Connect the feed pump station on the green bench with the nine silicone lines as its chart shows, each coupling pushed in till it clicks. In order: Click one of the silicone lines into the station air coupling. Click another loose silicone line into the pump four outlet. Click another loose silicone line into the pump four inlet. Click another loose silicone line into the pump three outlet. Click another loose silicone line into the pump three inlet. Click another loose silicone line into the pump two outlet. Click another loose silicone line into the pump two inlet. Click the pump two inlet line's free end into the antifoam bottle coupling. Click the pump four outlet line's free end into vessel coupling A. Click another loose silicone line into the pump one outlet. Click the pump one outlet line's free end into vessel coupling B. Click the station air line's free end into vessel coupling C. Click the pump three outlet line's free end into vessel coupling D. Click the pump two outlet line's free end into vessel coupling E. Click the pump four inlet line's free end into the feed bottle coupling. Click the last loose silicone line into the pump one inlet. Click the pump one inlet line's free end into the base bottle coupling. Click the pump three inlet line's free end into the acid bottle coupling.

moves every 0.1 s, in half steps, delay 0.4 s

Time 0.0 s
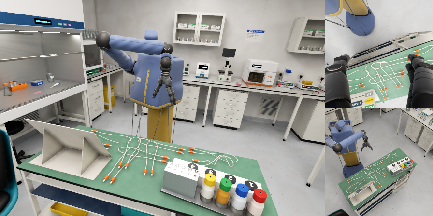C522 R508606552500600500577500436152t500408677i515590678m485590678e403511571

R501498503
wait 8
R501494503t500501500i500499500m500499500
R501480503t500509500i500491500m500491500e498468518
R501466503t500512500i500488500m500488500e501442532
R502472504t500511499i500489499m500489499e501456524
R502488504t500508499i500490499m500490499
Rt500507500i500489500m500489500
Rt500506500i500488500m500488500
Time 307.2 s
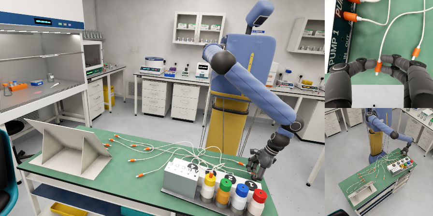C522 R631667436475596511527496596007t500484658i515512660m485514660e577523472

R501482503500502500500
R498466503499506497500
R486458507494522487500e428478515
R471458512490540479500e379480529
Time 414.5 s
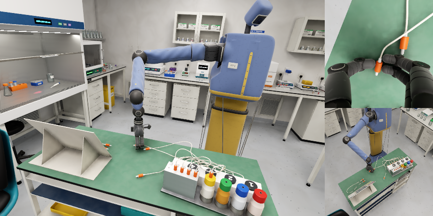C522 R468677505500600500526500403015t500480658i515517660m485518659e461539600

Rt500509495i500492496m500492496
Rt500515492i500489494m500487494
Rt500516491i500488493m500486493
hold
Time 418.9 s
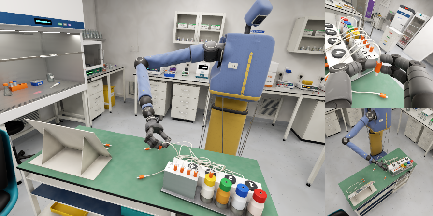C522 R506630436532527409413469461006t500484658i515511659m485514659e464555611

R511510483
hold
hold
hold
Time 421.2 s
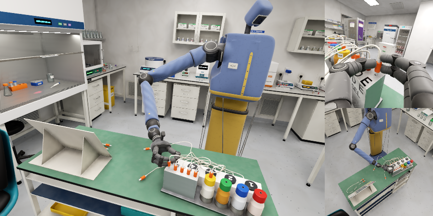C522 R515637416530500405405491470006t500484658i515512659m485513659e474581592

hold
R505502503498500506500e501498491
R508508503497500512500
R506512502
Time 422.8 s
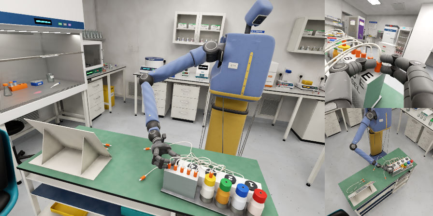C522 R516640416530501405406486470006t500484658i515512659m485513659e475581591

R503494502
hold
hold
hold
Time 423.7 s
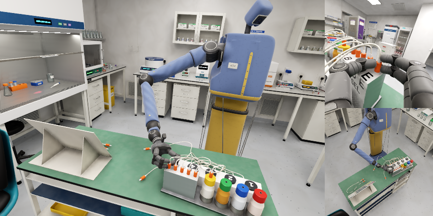C522 R516640416530500405406485470006t500484658i515511659m485513659e475581591

R505502503
R503504502
R503502502
R503500502
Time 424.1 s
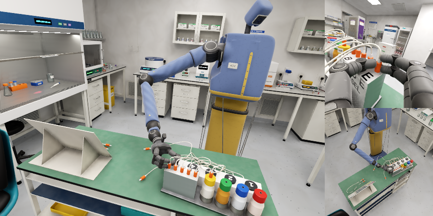C522 R516640416530500405406485470006t500484658i515511659m485513660e475581592

R503496502
hold
hold
Rt500514492i500490494m500488494
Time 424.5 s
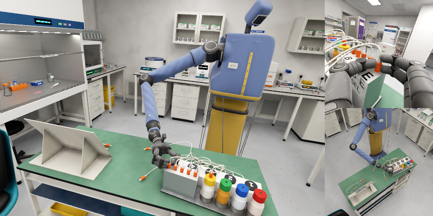C522 R516640416530500405406485470006t500484658i515511659m485514660e475582591

Rt500505496i500498497m500496497
Rt500496500i500508500m500506499
Rt500492502i500511501m500509500
Rt500492502i500511501m500509500
Rt500494501i500506501m500506501
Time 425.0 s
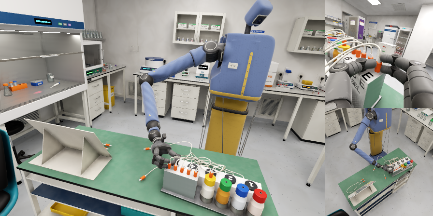C522 R516640416530500405406485470006t500484658i515512659m485514660e475581592

Rt500498499m500502500
Rt500500499
Rm500499500
hold
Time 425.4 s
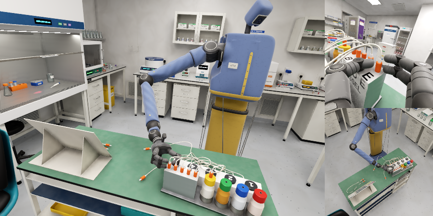C522 R516640416530500405406485470023t500476659i515522660m485522660e475581592

R503494507i500499500
R500492514
R495490523
R492488535e489484524
R488486545e487480532
R487482549e487480539
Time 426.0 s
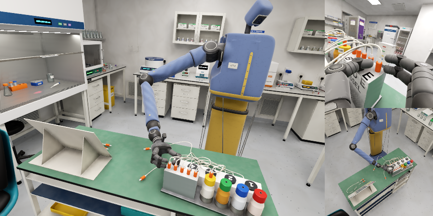C522 R516640417530500405406485470025t500476658i515523660m485522660e475581592

R487484549e488482540
R489484546e490482534
R493488533
hold
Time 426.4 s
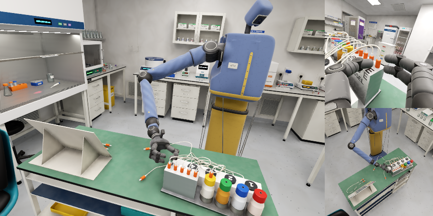C522 R513638425530501405406485471024t500476658i515522660m485522660e473578598

R503498502
hold
hold
hold
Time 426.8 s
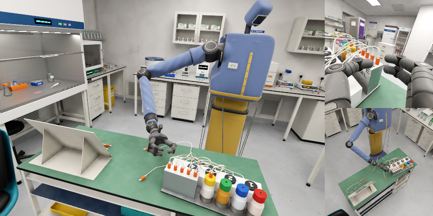C522 R511635433530501405406485471024t500476658i515522660m485522660e470573606

hold
R502498501
R502498501
hold
hold
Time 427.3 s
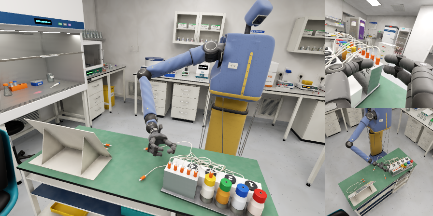C522 R511635433530500405406485470024t500476658i515522660m485522660e470573606

R497486512501498503500
R492474523500494507500
R490468527503482521500
R490468527505468537500
R488466526504460545500
R486468525502458549500
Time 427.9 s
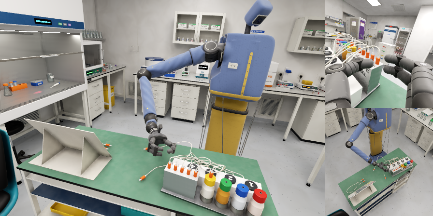C522 R510635434530501405406485470024t500476658i515522660m485522660e470572607

R485470526502458549500
R490472527501458546500
R490472527499458545500
R489474524499458542500e492452468
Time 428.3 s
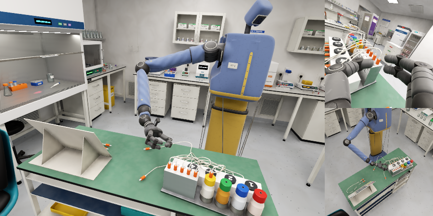C522 R508629440547511412419465452024t500476658i515522660m485522660e465559610

R489474524500458540500e496464466
R492474523498458539500e498468463
R494476524498458539500e497458453
R496476524498458539500
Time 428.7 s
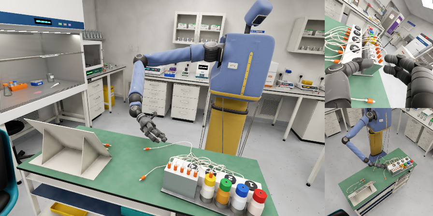C522 R506625445562528427448445435024t500476658i515522660m485522660e462545609

R499474523499458538500
R503474525501456539500
R508474529500454540500
R512472529502452542500
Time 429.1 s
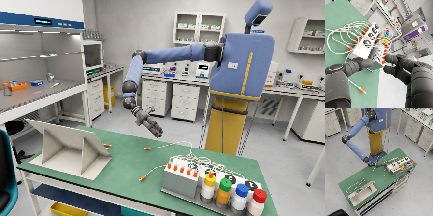C522 R503621451570546445487433427024t500476658i515522660m485522660e461537603

R518474531503448543500
R522474529505446544500e519416412
R526476529508446546500e525412409
R531476530512448544500
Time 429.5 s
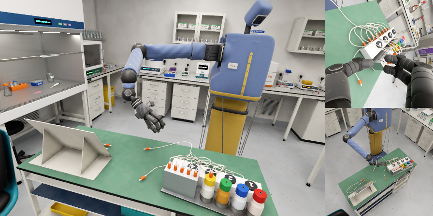C522 R502617458567567468532435432024t500476658i515522660m485522660e461525593

R536480528515448543500
R539480528518448542500
R540484526519452541500e561410384
R536486521520460535500e567408389
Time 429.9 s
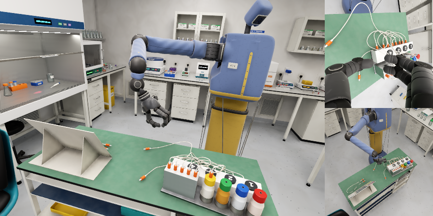C522 R505613464554583489568449448024t500476658i515522660m485522660e464508579

R530488517518470528500e564422405
R521492511512482518500e551444433
R509494508506492509500e530468465
Re513492484
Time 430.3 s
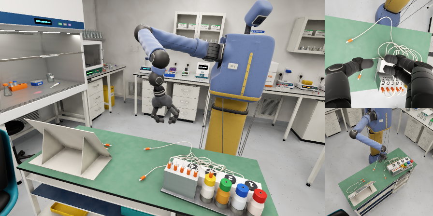C522 R511610470526596513594477475024t500476658i515522660m485522660e472492560

hold
hold
hold
hold
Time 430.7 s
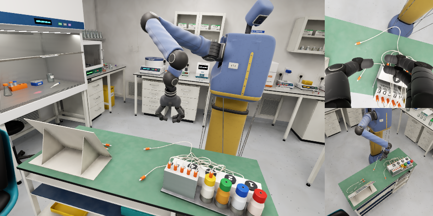C522 R516608474506596526600496491024t500476658i515522660m485522660e482479547

R508496498
hold
hold
R503500502
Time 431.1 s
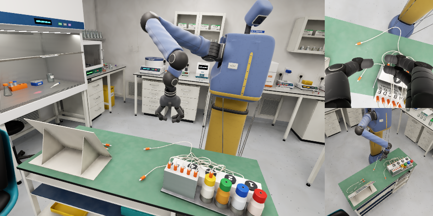C522 R515609474506596527600496492024t500476658i515522660m485522660e483479546

R496508507499506502500
R483522511496512502500
R465544520493524503500
R452564531491536503500
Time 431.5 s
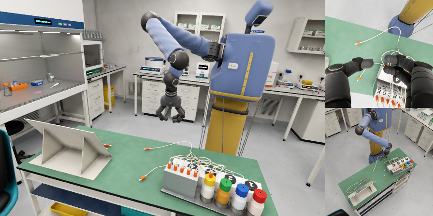C522 R516609473506596527600496492024t500476658i515522660m485522660e483479546

R441578536488546507500e450564570
R438582536487550508500e454560575
R441582533487550508500e460558572
R441584533489552510500e464562570
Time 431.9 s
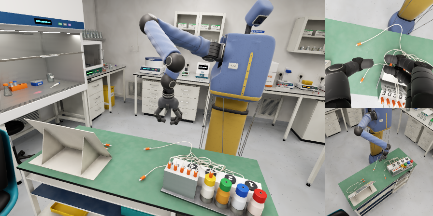C522 R512614475507597524598497482024t500476658i515522660m485522660e479483550

R440582530489554510500e471564560
R441584533491554511500e474558559
R442582531490554512500e480556549
R448574528491550511500
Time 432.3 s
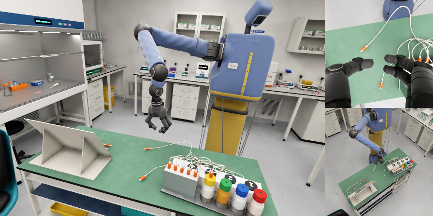C522 R498632483509599513586499449024t500476658i515522660m485522660e470496565

R461552523493538510500e487552539
R477530514496522507500e490546530
R491514506497510505500e496528514
R498502503498504503500e497510508
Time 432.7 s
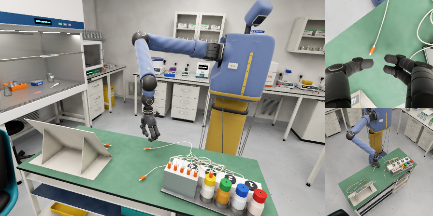C522 R485651489505600504560501420024t500476658i515522660m485522660e464507576

Re500506500
hold
hold
hold
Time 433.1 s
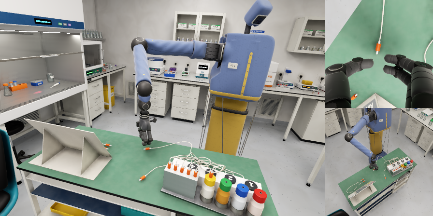C522 R478659492500600501543500410024t500476658i515522660m485522660e463516582

hold
R502496501
R501496503
hold
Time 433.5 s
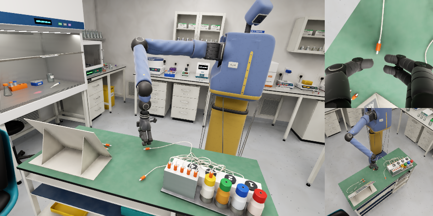C522 R478660492500600500543500409024t500476658i515522660m485522660e462516583

R502496501
hold
hold
R520520510e498534503
R536544518
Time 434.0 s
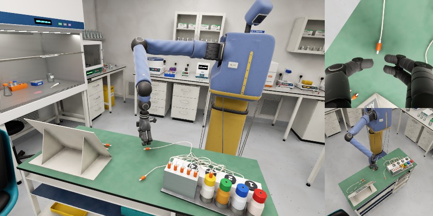C522 R478659492500600500543500410024t500476658i515522660m485522660e462516583

R542554523
R539550518
R525542514
R511532505
R503522502
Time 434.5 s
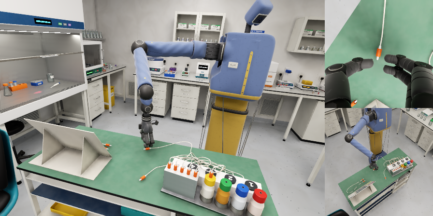C522 R482666495500600500543500410024t500476658i515522660m485522660e462521584

R502514501
R502506501
R502502501
hold
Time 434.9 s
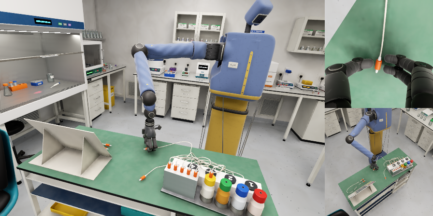C522 R487675497500600500543500410024t500476658i515522660m485522660e463526582

hold
R503496502t500504500i500495500m500495500
R503494502
Rt500504500i500495500
Rt500503500i500495500m500495500
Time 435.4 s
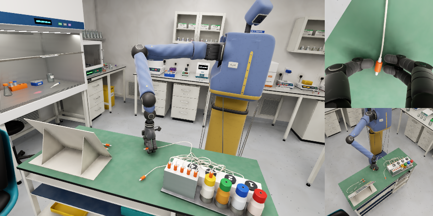C522 R486677497500600500543500410024t500476658i515522660m485522660e463527582

Rt500503500i500495500m500496500
Rt500503500i500495500m500495500
Rt500504500i500495500m500495500
Rt500502499i500498499m500498499
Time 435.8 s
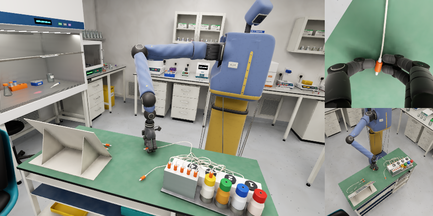C522 R486677497500600500543500410016t500479658i515518660m485518660e463527582

Rt500508495i500493496m500493496
Rt500515491i500488493m500488493
Rt500516491i500487493m500487493
hold
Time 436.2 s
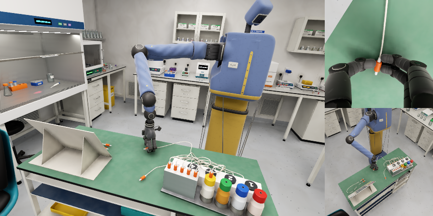C522 R486677497500600500543500410009t500482659i515513661m485514660e463527582

R504488500i500487493
R504480500t500515491
R502470501m500487493
R502464501
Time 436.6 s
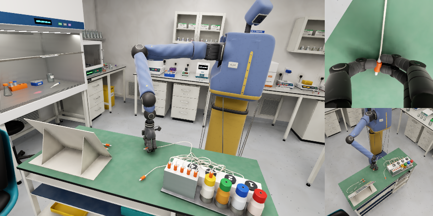C522 R486677497500600500543500410006t500484658i515512659m485513659e463527582

R502460501
R503462502501500498500
R503474499
hold
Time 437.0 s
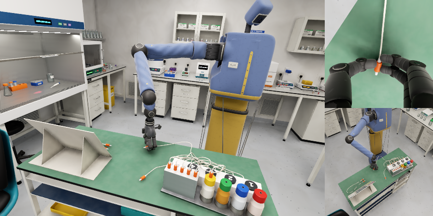C522 R486672497500600500543500410006t500484658i515512660m485513659e463526583

hold
hold
R503496502
R505486503
